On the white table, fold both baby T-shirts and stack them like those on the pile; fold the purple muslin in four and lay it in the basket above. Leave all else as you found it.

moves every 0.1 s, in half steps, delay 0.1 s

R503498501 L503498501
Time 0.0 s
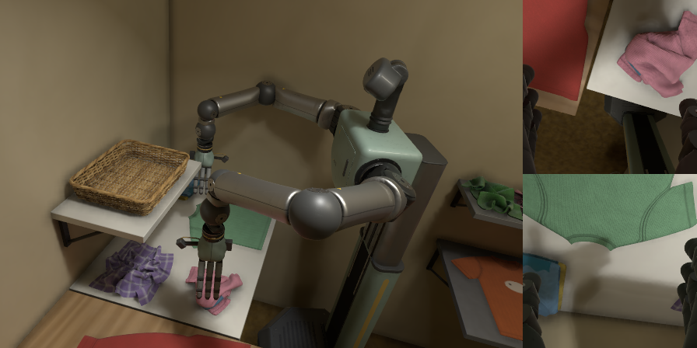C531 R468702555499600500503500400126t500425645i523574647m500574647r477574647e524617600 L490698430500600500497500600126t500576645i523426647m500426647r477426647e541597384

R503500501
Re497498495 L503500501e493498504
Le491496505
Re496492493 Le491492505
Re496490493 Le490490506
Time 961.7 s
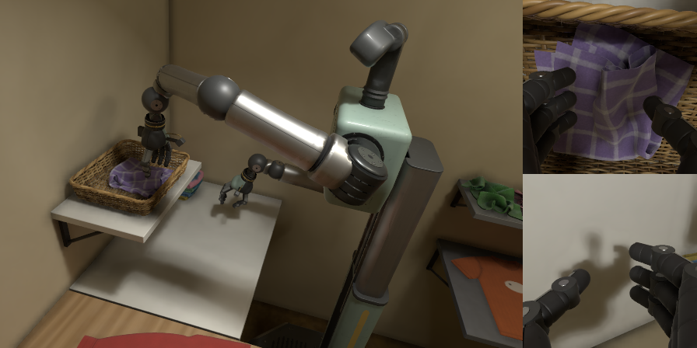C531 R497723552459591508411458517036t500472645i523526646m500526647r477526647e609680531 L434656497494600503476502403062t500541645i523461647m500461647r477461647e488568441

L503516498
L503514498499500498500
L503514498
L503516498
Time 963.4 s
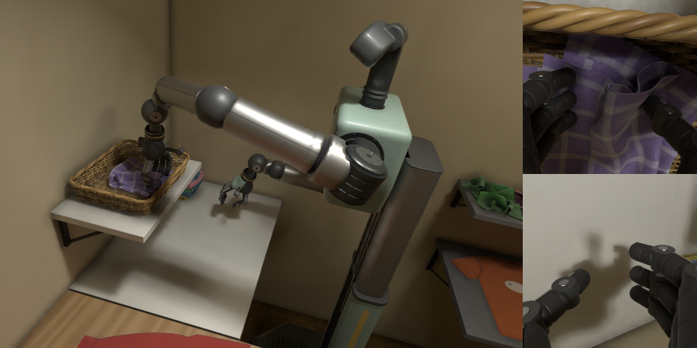C531 R497723552459591508411458517036t500472645i523526646m500526647r477526647e609680531 L434665497497600502475501403061t500541645i523461647m500461647r477461647e487574443

hold
L503502498
hold
L502502496
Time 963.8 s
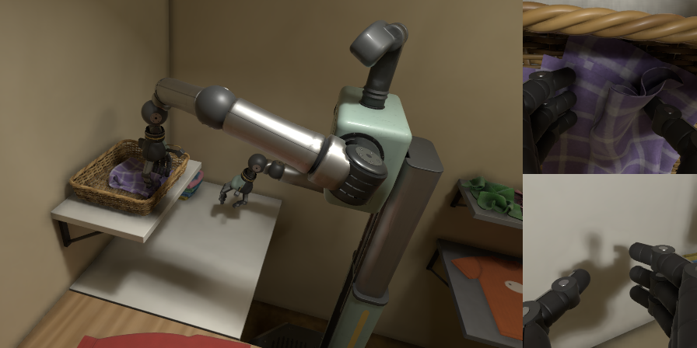C531 R497723552459591508411458517036t500472645i523526646m500526647r477526647e609680531 L434666497496600502475501403061t500541645i523461647m500461647r477461647e487574443

L501504497i500499500m500499500
hold
L503502498
hold
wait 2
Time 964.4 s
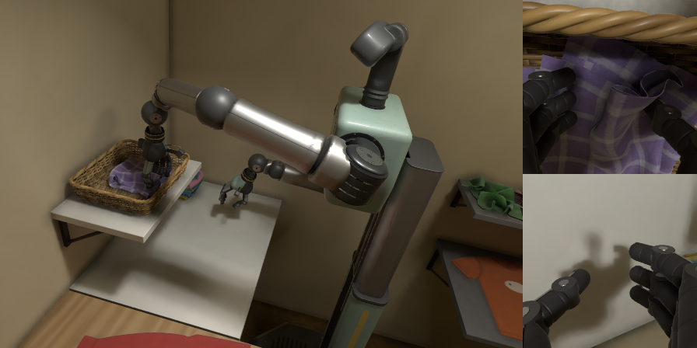C531 R497723552459591508411458517036t500472645i523526646m500526647r477526647e609680531 L434666497497600502476502403062t500541645i523461646m500461647r477461647e487575443

Lt500511500
Lt500513500
Lt500513500
Lt500510500
Lt500508500
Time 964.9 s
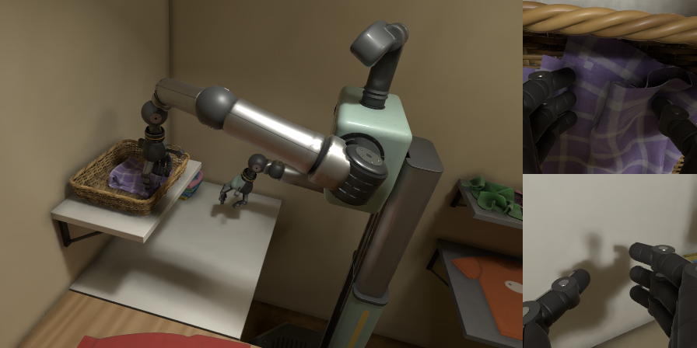C531 R497723552459591508411458517036t500472645i523526646m500526647r477526647e609680531 L434666497497600502476502403071t500550645i523461646m500461647r477461647e487575443

Lt500507500
Lt500507500
Lt500506500
Lt500506500
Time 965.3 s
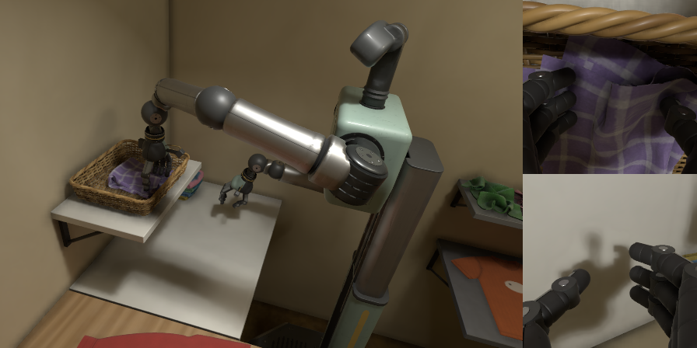C531 R497723552459591508411458517036t500472645i523526646m500526647r477526647e609680531 L434666497497600503475502403078t500557645i523461646m500461647r477461647e487575443

Lt500506499
hold
hold
Lt500504500
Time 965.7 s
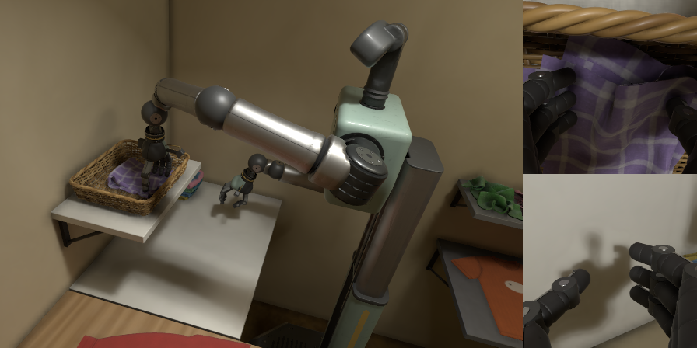C531 R497723552459591508411458517036t500472645i523526646m500526647r477526647e609680531 L434666497497600502475502403084t500563645i523461646m500461647r477461647e487575443

Lt500494503
Lt500494503
Lt500496503
Lt500499502
Lt500500501
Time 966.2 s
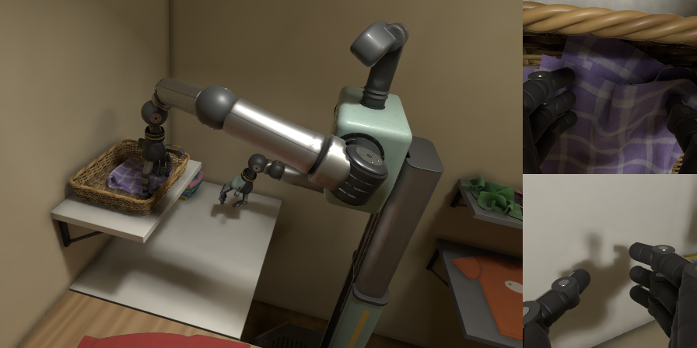C531 R497723552459591508411458517036t500472645i523526646m500526647r477526647e609680531 L434666497496600502476501403084t500562647i523461647m500461647r477461647e487575443

Lt500502500
Lt500503500
Lt500503500
Lt500504500
Lt500504499
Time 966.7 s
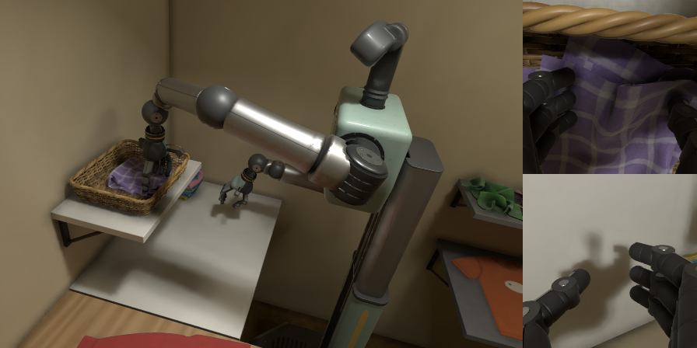C531 R497723553459591508411458517036t500472645i523526646m500526647r477526647e609680531 L434666498496600502475501403087t500565648i523461647m500461647r477461647e487575443

Lt500505499
Lt500505499
Lt500505499
Lt500505499
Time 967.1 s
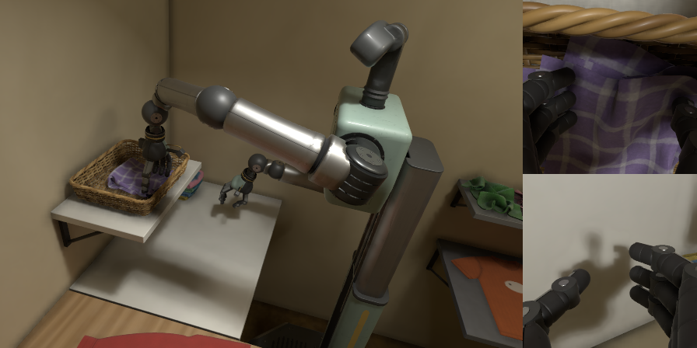C531 R497723553459591508411458517036t500472645i523526646m500526647r477526647e609680531 L434666498496600502475501403091t500570647i523461647m500461647r477461647e487575443

Lt500506498
Lt500506498
Lt500507497
Lt500507497
hold
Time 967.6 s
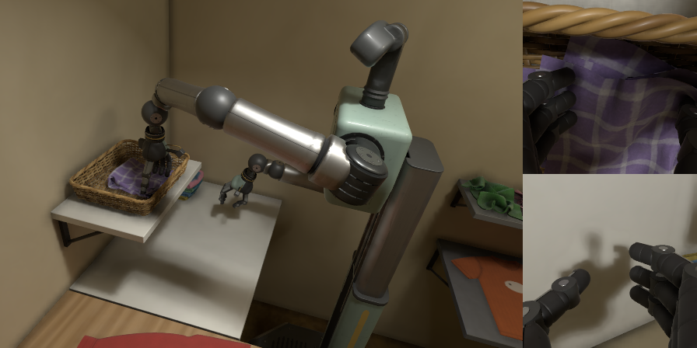C531 R497723553459591508411458517036t500472645i523526646m500526647r477526647e609680531 L434666498497600502476501403098t500576645i523461647m500461647r477461647e487575443

hold
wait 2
Lt500499500
L503498498500500500500
L502500499
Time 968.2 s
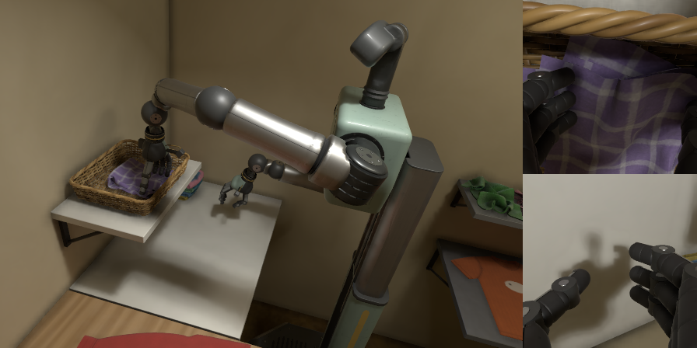C531 R497723552459591508411458517036t500472645i523526646m500526647r477526647e609680531 L434666498497600503475502403102t500581643i523461646m500461647r477461647e487575442

L501502497498500501500
Lt500501500
L503500498497500502500
hold
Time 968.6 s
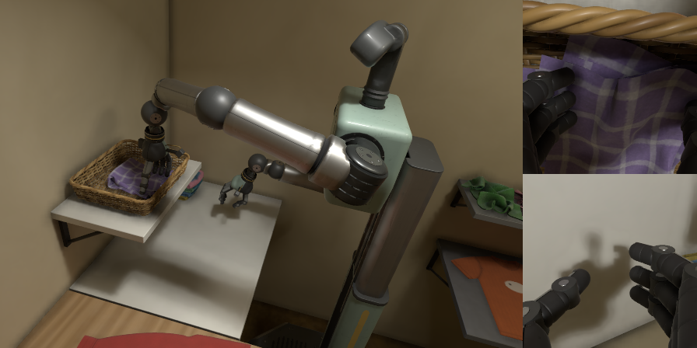C531 R497723552459591508411458517036t500472645i523526646m500526647r477526647e609680531 L434666498497600502475501403102t500581643i523460646m500461647r477461647e487575443

Lt500499500
L501502497498500501500
hold
hold
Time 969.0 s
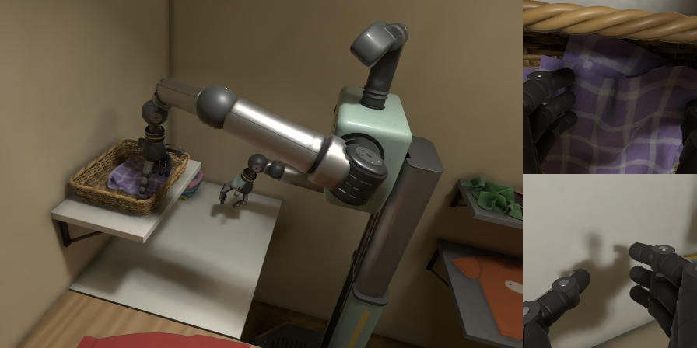C531 R497723552459591508411458517036t500472645i523526646m500526647r477526647e609680531 L434666498496600501475500403102t500580643i523461646m500461647r477461647e487575444

L502496496t500501500
L502490496
L501486497
L503484498t500499500
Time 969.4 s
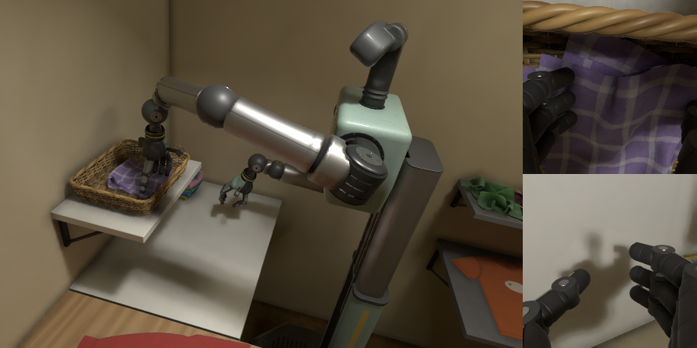C531 R497723553459591508411459517036t500472645i523526646m500526647r477526647e609680531 L434665497496600501475500403103t500581643i523460647m500461647r477461647e487574444

L503482498
L503486498
hold
Lt500501500
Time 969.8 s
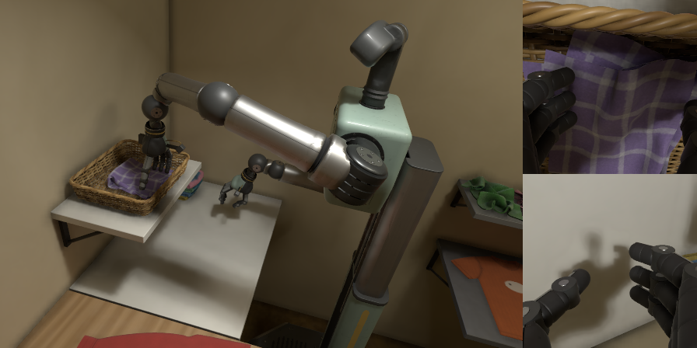C531 R497723552459591508411458517036t500472645i523526646m500526647r477526647e609680530 L434662498496600501475500403101t500580643i523460647m500460647r477461647e488573444

hold
L501494497503504501500
L497486499507512500500t500499500
L495480499510516501500
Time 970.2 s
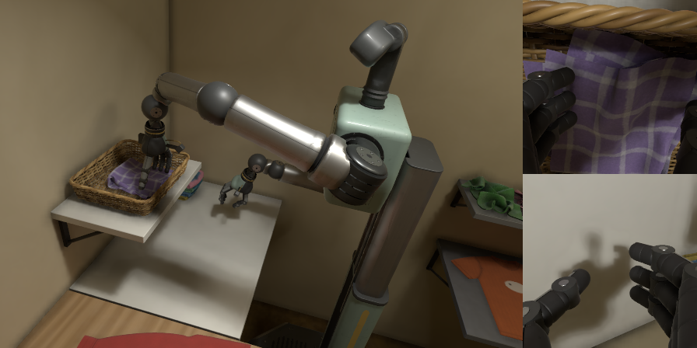C531 R497723553459591508411459517036t500472645i523526646m500526647r477526647e609680531 L434662498496600502473501404103t500581643i523460647m500460647r477461647e488572444

L495480499510516501500
L492482498510514501500
L492484498508514502500t500501500
L496486500511520503500
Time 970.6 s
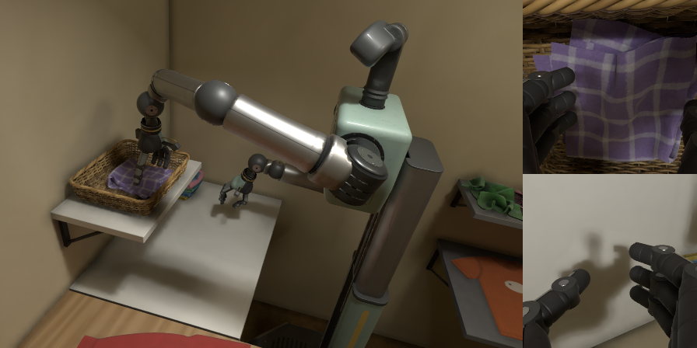C531 R497723552459591508411458517036t500472645i523526646m500526647r477526647e609680530 L432658498496599510462507408101t500580643i523460647m500460647r477461647e487570439

L498488501514526504500
L498492501515528505500t500499500
L498492501515528505500
L500492500515528505500
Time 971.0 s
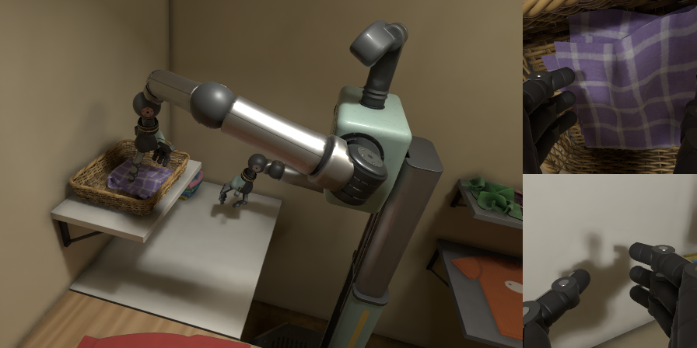C531 R497723552459591508411458517036t500472645i523526646m500526647r477526647e609680530 L431656499496598520445514418102t500580643i523460647m500460647r477461647e486569432

L500492500515528505500t500501500
L498494501515528505500
L499494503513528506500
L495498503509520504500t500499500
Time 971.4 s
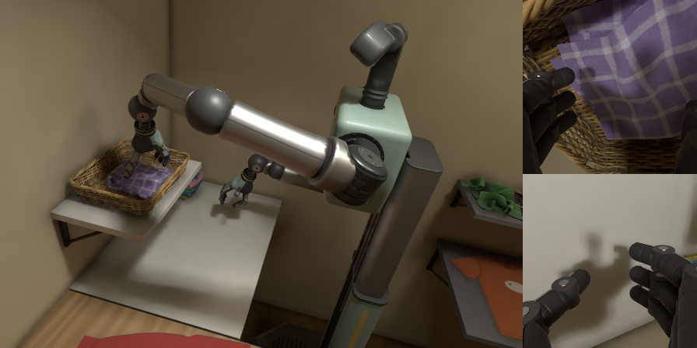C531 R497723552459591508411458517036t500472645i523526646m500526647r477526647e609680530 L430655500497595531429520433103t500581643i523460647m500460647r477461647e485569424

L489502504
L485508506
L484510509t500501500
L484510509
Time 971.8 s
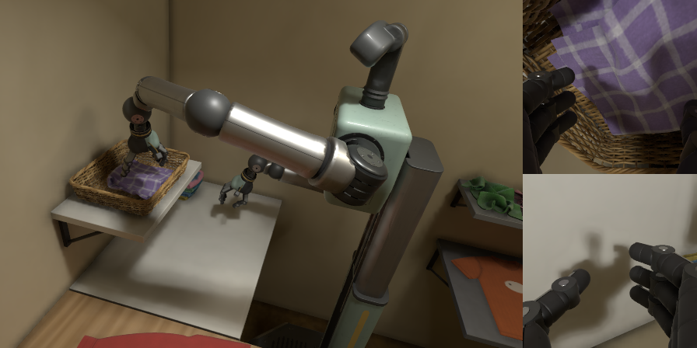C531 R497723552459591508411458517036t500472645i523526646m500526647r477526647e609680531 L427656501498594534424521438101t500580643i523460647m500460647r477461647e484571425

L485506506501500502500
L490504503t500499500
Lt500499500
hold
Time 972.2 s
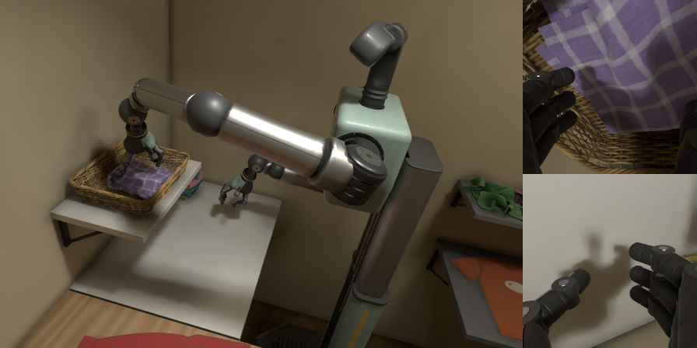C531 R497723552459591508411458517036t500472645i523526646m500526647r477526647e609680531 L424658503498594534424520438102t500580643i523460647m500460647r477461647e484573429

Lt500501500
hold
L501498497
L495500496t500499500
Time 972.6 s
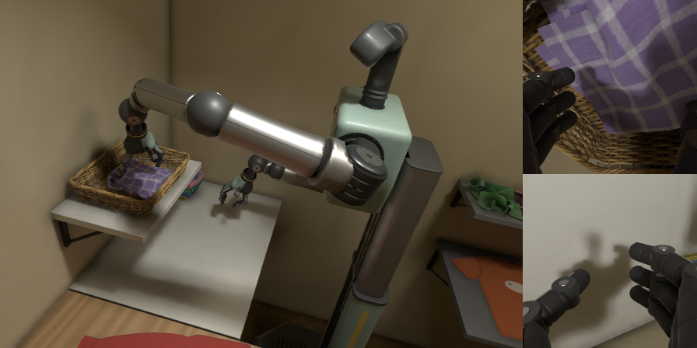C531 R497723552459591508411458517036t500472645i523526646m500526647r477526647e609680531 L424658503498594534424520438103t500581643i523460647m500460647r477461647e484573429

L493502495
L494502494
L495502496t500501500
L493502495502500499500
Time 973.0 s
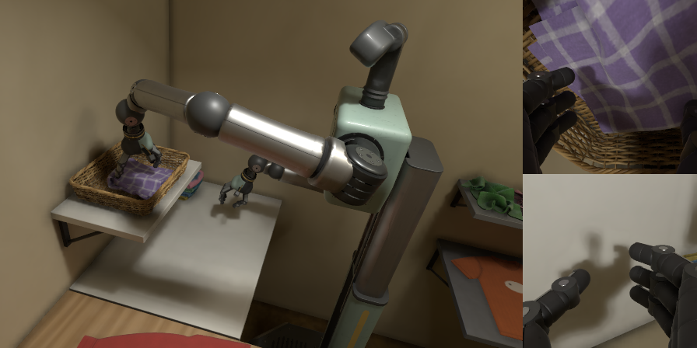C531 R497723552459591508411458517036t500472645i523526646m500526647r477526647e609680531 L422658502498594534424520438101t500580643i523460647m500460647r477461647e484574430

L493502495
L494500494500500500500t500499500
L494500494
L493502495
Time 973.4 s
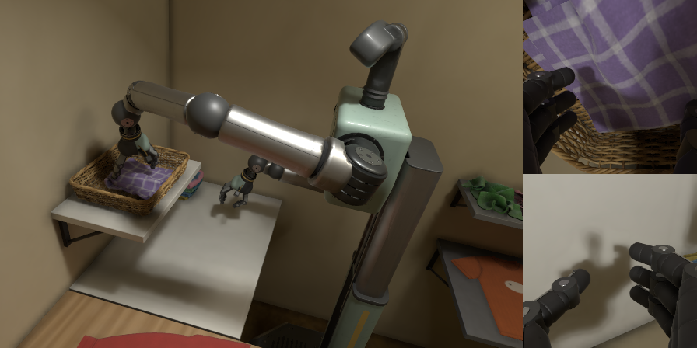C531 R497723552459591508411458517036t500472645i523526646m500526647r477526647e609680531 L420659501498594534424521438102t500580643i523460647m500460647r477461647e484575432

L493502495t500501500
L495502496
L495502496
L494504494t500499500
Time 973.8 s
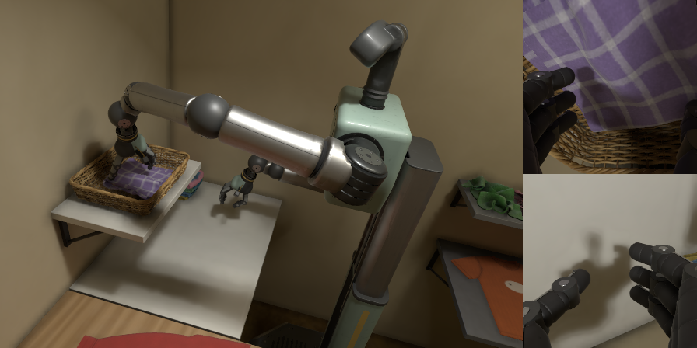C531 R497723552459591508411458517036t500472645i523526646m500526647r477526647e609680531 L418660500498594534424521438102t500581643i523460647m500460647r477461647e484576433

L494504494t500499500
L495504496
L495502496t500501500
L494502494
